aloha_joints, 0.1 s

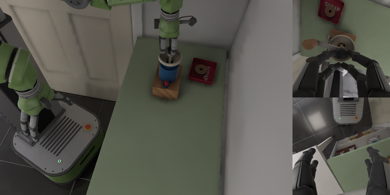R joints -17 -43 81 80 105 165 32, 374 -108 236, 0 0 -100, 0 100 0, 126, tips 18 -74 147, 18 74 147, -18 74 147, -18 -74 147. L joints 17 0 73 35 128 138 -125, 537 335 231, 0 0 -100, 57 -82 0, 24, tips 20 21 146, 18 -19 146, -18 -7 145, -18 7 144. Torso joints 771. Base. Camera 824 -256 918, -29 45 -84, 85 53 0
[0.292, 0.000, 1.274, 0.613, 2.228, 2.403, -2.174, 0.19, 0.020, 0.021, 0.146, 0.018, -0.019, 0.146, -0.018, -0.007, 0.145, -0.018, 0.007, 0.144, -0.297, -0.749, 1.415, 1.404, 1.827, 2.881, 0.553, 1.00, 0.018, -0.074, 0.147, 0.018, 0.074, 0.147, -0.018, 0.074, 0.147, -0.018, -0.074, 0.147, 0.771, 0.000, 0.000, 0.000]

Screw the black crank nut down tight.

[0.289, 0.001, 1.273, 0.611, 2.228, 2.403, -2.174, 0.19, 0.020, 0.022, 0.146, 0.018, -0.019, 0.145, -0.018, -0.009, 0.144, -0.018, 0.009, 0.144, -0.296, -0.744, 1.413, 1.400, 1.827, 2.880, 0.553, 1.00, 0.018, -0.074, 0.147, 0.018, 0.074, 0.147, -0.018, 0.074, 0.147, -0.018, -0.074, 0.147, 0.771, 0.000, 0.000, 0.000]
